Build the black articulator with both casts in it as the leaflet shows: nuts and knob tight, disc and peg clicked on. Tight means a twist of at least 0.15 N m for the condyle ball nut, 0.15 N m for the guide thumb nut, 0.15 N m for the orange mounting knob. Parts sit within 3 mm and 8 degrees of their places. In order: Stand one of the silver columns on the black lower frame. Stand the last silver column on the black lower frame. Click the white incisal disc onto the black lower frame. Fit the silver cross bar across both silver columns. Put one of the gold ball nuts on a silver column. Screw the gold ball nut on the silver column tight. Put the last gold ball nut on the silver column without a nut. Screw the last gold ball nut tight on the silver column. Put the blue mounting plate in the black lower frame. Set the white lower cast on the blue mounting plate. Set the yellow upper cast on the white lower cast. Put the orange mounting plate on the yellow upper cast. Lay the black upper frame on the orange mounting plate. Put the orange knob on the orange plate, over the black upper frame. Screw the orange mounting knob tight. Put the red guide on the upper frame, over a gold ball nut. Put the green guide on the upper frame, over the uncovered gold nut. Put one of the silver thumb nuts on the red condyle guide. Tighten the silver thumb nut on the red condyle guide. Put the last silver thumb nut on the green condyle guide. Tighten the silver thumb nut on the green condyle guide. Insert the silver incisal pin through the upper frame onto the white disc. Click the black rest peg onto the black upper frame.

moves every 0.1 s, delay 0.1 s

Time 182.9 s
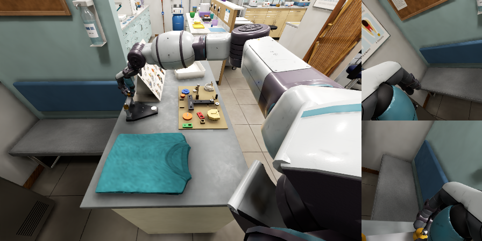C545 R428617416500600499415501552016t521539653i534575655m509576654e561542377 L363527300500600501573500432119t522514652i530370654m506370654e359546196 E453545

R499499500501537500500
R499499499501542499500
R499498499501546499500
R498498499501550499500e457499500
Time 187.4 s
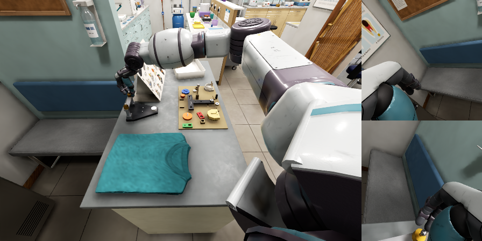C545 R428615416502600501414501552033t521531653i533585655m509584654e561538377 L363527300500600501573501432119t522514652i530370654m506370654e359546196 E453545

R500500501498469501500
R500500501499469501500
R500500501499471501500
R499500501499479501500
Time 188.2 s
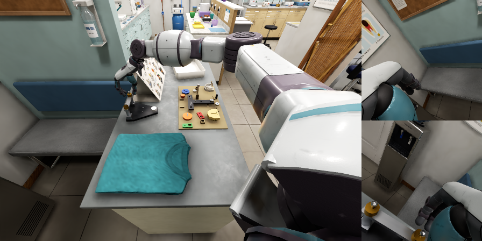C546 R428615416499600500400499492033t521531653i533585655m509584654e557547377 L363527300500600501573501432119t522514652i530370654m506370654e359546196 E453545

hold
R500502500500500499500
R501502501
hold
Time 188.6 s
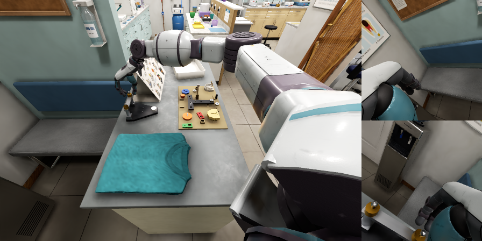C545 R428616416500600500400500492033t521531653i533585655m509584654e557547377 L363527300500600501573501432119t522514652i530370654m506370654e359546196 E453545

hold
hold
R499502499
R499503499t500504500i500497500m500498500
R499503499t500507500i500494500m500495500
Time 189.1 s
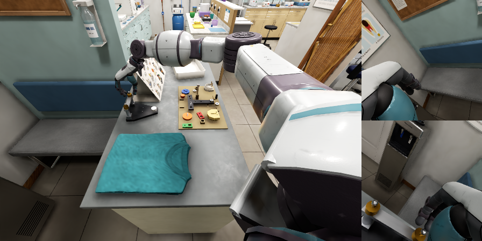C545 R428616417500600500400500492033t521531653i533585655m509584654e557547377 L363527300500600501573501432119t522514652i530370654m506370654e359546197 E453545

Ri500494500
Rt500506500i500494500m500495500
Rt500505500i500494500m500495500
Rt500500499i500496500m500495500
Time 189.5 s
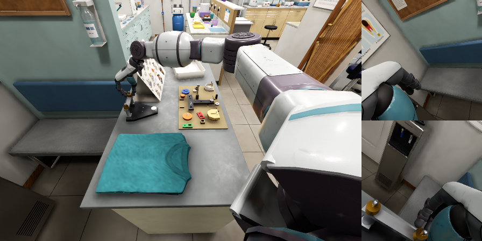C545 R428617416500600500400500492021t521538654i533578655m509579654e557547377 L363527300500600501573501432119t522514652i530370654m506370654e359546196 E453545

Rt500505498i500497499m500499499
Rt501513496i499495498m500497498
Rt502520494i499492497m500494497
Rt502520495i499491497m500492497
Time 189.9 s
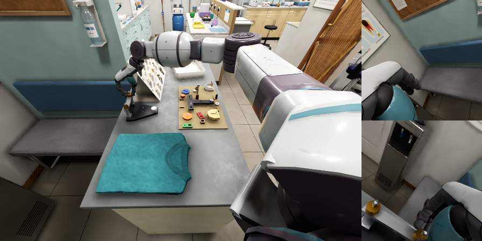C545 R428617416500600500400500492018t521538653i534576655m509578654e557547377 L363527300500600501573501432119t522514652i530370654m506370654e359546196 E453545

R500499500500502500500t502518495
R500499500500510500500
R500499500500520500500i498491497
R500499499500527501500e511484500
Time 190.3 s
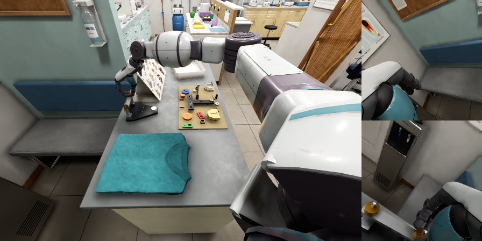C546 R428617416500600500400500497016t521541653i534576655m509578654e558547377 L363527300500600501573501432119t522514652i530370654m506370654e359546196 E453545

R500499499500530501500
R500499499500531501500
R499499499500532500500
R499499499501533500500
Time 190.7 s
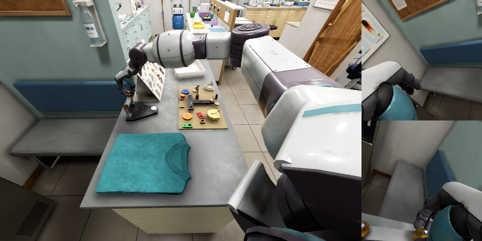C545 R428617416500600499407500536016t521540653i534576655m509578654e561541377 L363527300500600501573501432119t522514652i530370654m506370654e359546197 E453545

R499499499501533500500
R499499499501536500500
R499499499500541499500
R498499499500545499500
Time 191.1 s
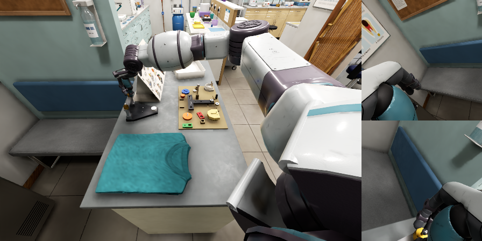C545 R428617416499600499434500575016t521541653i534576655m509578654e559540377 L363527300500600501573500432119t522514652i530370654m506370654e359546196 E453545

R498499499501549499500e458499500
R498499499501552499500
R498499499501553499500e444500496
R499500500500554498500
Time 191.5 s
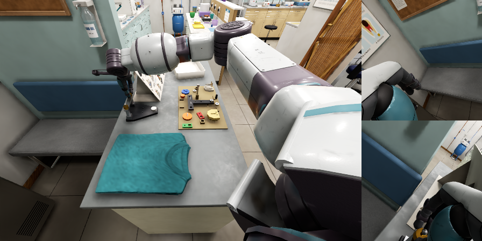C546 R428617416498600499494501600016t521540653i534575655m509578654e544540377 L363527300500600501573501432119t522514652i530370654m506370654e359546196 E453545

R499500500500554498500e440506491
R499500499499551498500t504518495i498491497m499491496
R499500499500542498500
R500500499499531498500
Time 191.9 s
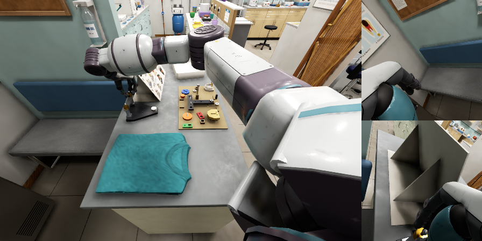C545 R428617416498600500563501578016t521540653i534575655m509578654e523543375 L363528300500600501573500432119t522514652i530370654m506370654e359546196 E453545

R500500499500517498500
hold
hold
hold
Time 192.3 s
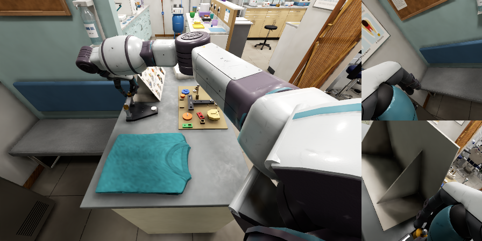C546 R427617416499600501582500557016t522541653i534576655m509577654e514546372 L363527300500600501573501432119t522514652i530370654m506370654e359546196 E453545

hold
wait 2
R500499499
hold
hold
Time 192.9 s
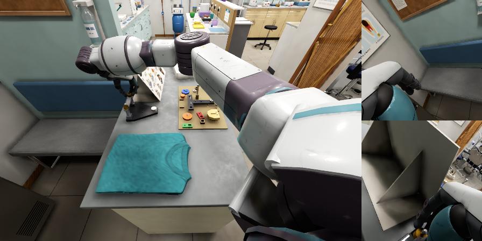C545 R427617416500600501582500557016t522541653i534576655m508577654e514546372 L363527300500600501573501432119t522514652i530370654m506370654e359546196 E453545

Rt502516495m500492497
Rt501508498i499496499m500496499
Rt501500500i500501500m499500500
R500498500t500499500m500501500
Re500496500
Rt500499500i500501500m500501500
